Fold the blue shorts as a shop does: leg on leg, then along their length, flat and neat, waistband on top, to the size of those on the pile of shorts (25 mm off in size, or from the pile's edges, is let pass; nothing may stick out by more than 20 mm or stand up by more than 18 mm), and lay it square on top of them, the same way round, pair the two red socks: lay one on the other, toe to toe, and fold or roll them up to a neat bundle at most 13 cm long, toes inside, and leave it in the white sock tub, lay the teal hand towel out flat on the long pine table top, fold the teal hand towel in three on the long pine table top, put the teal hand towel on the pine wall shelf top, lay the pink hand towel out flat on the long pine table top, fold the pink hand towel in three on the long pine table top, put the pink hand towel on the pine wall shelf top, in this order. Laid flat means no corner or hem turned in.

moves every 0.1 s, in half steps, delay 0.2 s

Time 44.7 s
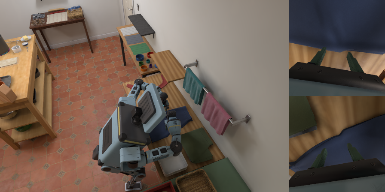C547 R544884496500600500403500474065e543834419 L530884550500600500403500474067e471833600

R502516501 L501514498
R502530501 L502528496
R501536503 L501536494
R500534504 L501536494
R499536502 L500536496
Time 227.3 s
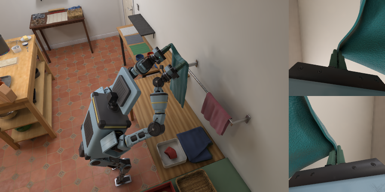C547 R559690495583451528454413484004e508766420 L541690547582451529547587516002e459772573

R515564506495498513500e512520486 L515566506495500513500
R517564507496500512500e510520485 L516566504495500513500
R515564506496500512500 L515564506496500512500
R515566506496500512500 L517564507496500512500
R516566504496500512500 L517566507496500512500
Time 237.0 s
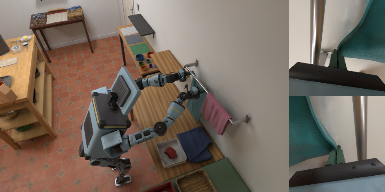C547 R613774514595500533500400500004e516796438 L595770566595500533500600500002e473798563

R478516491 L479516493
R472512490 L472512490
R470510489 L469512490
R472512490499500502500e505506469 L470512489
R472512490e505500469 L472514490499500502500
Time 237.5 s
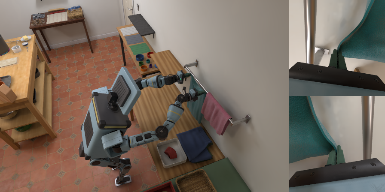C547 R608778513595500533500400500004e518800430 L590774564594500533500600500002e470804571

R472512490499500502500e505504473 L473514491e487508525
R473516491 L473516491500500504500e488508523
R472512492499500502500 L474510489e488512519
R473518491498500504500 L473518491498500504500e492516516
R473514491 L473514491e488512519
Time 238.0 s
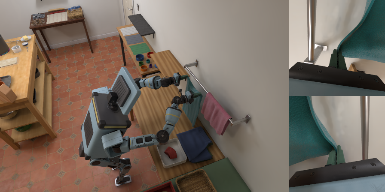C547 R599782510595502533502400501004e519802423 L581779562594502533498600500002e467808577

R476518490499500502500 L475518491498500504500
R475518491498500504500 L476518490
R475518491 L476518490498500504500
R475518491500500504500 L475520491
R477520492 L475520491500500504500
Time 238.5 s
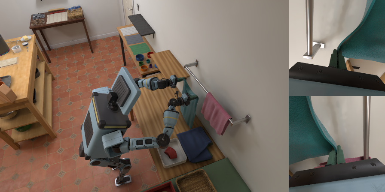C547 R592787507594504533504400502004e519805417 L574783559594505533496600498002e464812581

R477522492498500504500 L477520492500500504500
R477522492498500504500 L478522491498500504500
R477520492 L480524492498498504500
R483520493499500502500 L483518493
R487516495498500504500 L487514495499500502500
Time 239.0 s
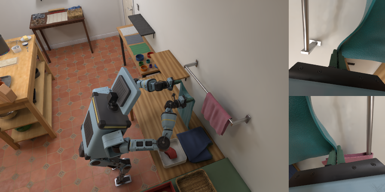C547 R586792505594507533507400502004e519808413 L568788557594507533493600498002e462816584

L492508498
L497502501499500502500
hold
R500500500
hold
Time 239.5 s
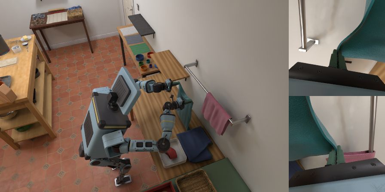C547 R584794504594509533508400503004e519809412 L566791556594509533492600497002e461817585

hold
hold
hold
hold
hold
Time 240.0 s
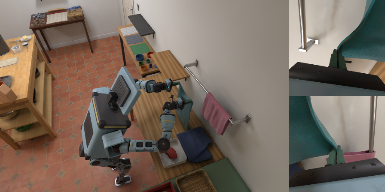C547 R584795504594509533508400503004e519809412 L566791556594509533492600497002e461817585

hold
hold
hold
hold
hold
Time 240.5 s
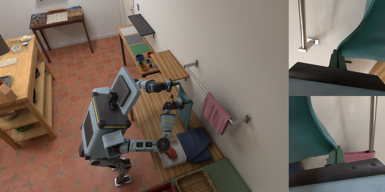C547 R584795504594509533509400503004e519809412 L566791556594509533492600497002e461817585

hold
hold
hold
hold
hold
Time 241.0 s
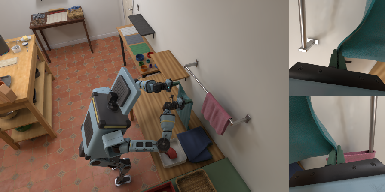C547 R584794504594509533508400503004e519809412 L566791556594509533492600497002e461817585

hold
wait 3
R502494501501500498500 L504494502
R505488503 L506486501
R510482503501500498500 L510478503501500498500
R514480503501500498500e500484504 L513474505502500496500
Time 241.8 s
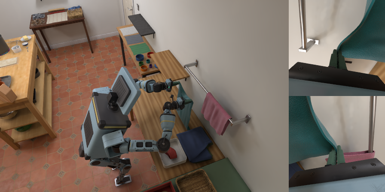C547 R585793505594508533508400503004e519808413 L567789556594509533492600497002e461816585

R516480504502500496500 L515474506
R515480506502500496500 L516474504501502498500
R515482506 L518478505502502496500
R517482507502500496500 L517480507
R519484508 L517482507499500497500
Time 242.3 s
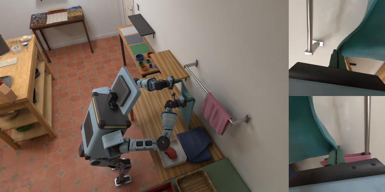C547 R589787506594505533505400501004e519805415 L571782558594505532495600499002e463812583

R520486506502500496500 L519482508499500497500
R520486506 L521486507502500496500
R521488507499500497500 L523486508
R525486509499500497500 L524488510501500498500
R527488509502500496500 L524488510501500498500
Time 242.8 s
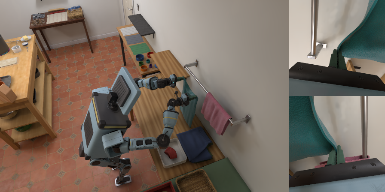C547 R595784508594502533502400501004e519804419 L577778560595503532497600499002e465810579

R525490509 L525490509502500496500
R525494509501500498500 L527492509
R527496509 L527496509
R527500509501500498500 L525498509
R526500511 L525500509
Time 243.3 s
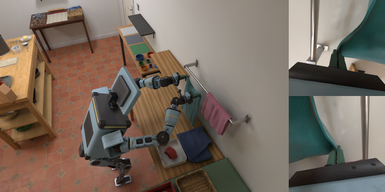C547 R601782510595500533500400500004e519803424 L584776562595501532499600500002e468807575

R527500509 L527500509
R525498509 L526500511
R525500509 L525500509
R520500508 L521500507
R515500506 L515500506
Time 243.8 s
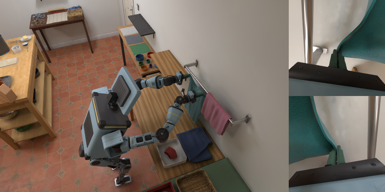C547 R609782513595500533500400500004e518802431 L592776565595501532499600500002e471804569

R508500502 L507500504
hold
hold
L500500500501500498500
hold
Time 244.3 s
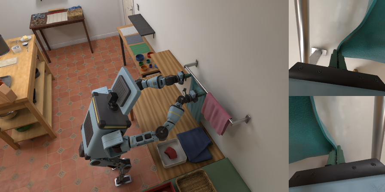C547 R611782514594500533500400500004e518801433 L593776565595501532499600500002e472803567

hold
hold
hold
hold
R500508500 L498508499
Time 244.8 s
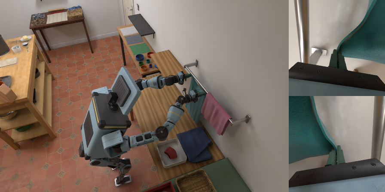C547 R611782513595500533500400500004e518802433 L593776565595500532500600501002e472803567

R500518500 L497516501498500499500e494508511
R498524499 L497524501e496510512
R495526497497500501500 L494526499499500502500
R487526495 L484526496
R477524492499500502500e506510476 L477524492499500502500
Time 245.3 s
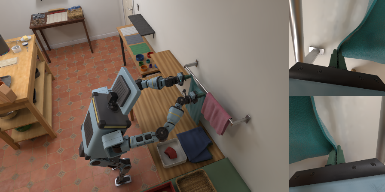C547 R610786513595500533500400500004e518804432 L592780565595500532500600500002e471806569

R473522491e507506474 L473522491499500502500
R473520491499500502500e504510475 L473520491498500504500
R473520491498500504500 L473520491
R475518491498500504500 L476520490498500504500
R476522490500500504500 L475522491
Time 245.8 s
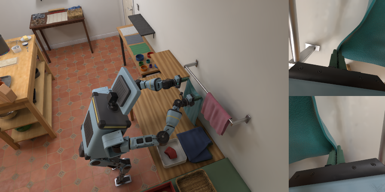C547 R602793511595503533502400501004e519807425 L584787563595503532497600499002e467812576

R475520491500500504500 L474518489498500504500
R473518491498500504500 L475520491500500504500
R472518492498500504500 L475520491500500504500
R475522491 L475522491498500504500
R476522490498500504500 L475522491497500505500
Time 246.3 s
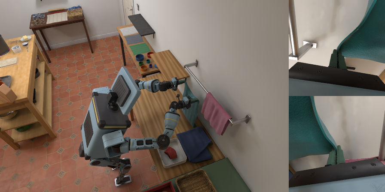C547 R595798508594506533506400502004e519810419 L577793560594506532494600498002e464816580

R475520491498500504500 L476520490
R475520491500500504500 L476520490498500504500
R477522492499500506500 L475522491497500505500
R477522492 L475522491497500505500
R475522491498500504500e500502487 L475522491500500504500
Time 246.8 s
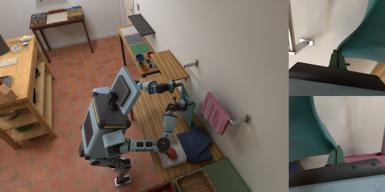C547 R589804506594510533510401503004e519813415 L571798558594510532491599496002e461820584

R475524491497500505500 L477524492500498504500
R475522491 L478522491497500505500
R477522492498500504500 L476522490497500505500
R478524491499500506500 L475522491e490506511
R477522492499500506500 L477522492500500504500
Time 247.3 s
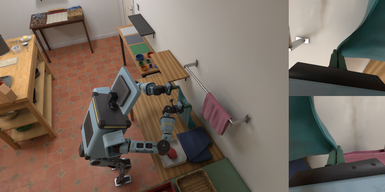C547 R582810504594514532514401505004e519815411 L564805555594515532486599495002e459824586

R480518494 L481518492499500506500
R487514495499500502500 L488516493
R493508496 L493508496
R498504499
R500500500
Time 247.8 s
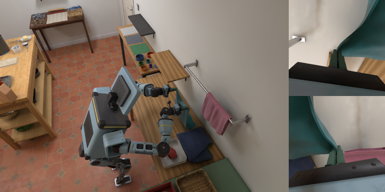C547 R578814502593517532516401506004e518817408 L560808554593517532484599495002e457825588

hold
L500500500
hold
hold
R499500502
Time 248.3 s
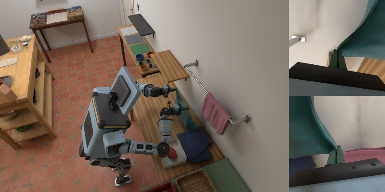C547 R578814502593517532516401506004e518817408 L560808554593517532484599494002e457825588

hold
hold
hold
hold
hold
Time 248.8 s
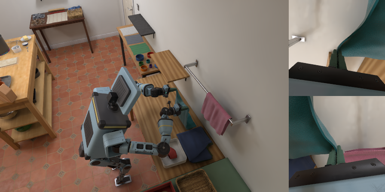C547 R578814502593517532516401506004e518817409 L560808554593517532484599494002e457825588

hold
hold
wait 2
R495508497499500502500 L494510499498500504500
R487518495498500504500 L487520495
R479528493497500505500 L479530493497500505500
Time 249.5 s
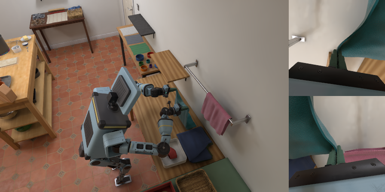C547 R577815502593518532517402506004e518818408 L559809554593518532483598494002e457826588

R475532491498500508500 L473536491496500507500
R473534491498500508500 L472538490498500508500
R473536491496502507500 L472540490498500508500
R474538489496502507500e498508490 L472538490498500508500
R473536491498500508500e498506487 L472540490498498508500
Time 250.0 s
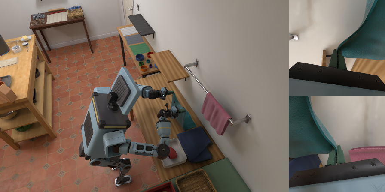C547 R571824500592524531523403508004e518821406 L552818551592524531477597492002e454831590

R472536490498500508500 L472540490496500507500
R472536490498500508500 L472540490496500507500
R473538491496500507500 L472540490497500510500
R475534491496500507500 L472538490498500508500
R480530492499500506500 L478532491497500505500e491508504
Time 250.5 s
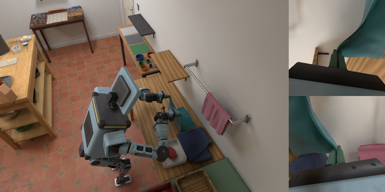C547 R562835497590532531530405511004e517824403 L544830548590532531470595490002e451836591

R483522493500500504500 L483524493497500505500
L490512497
hold
R500500500
hold
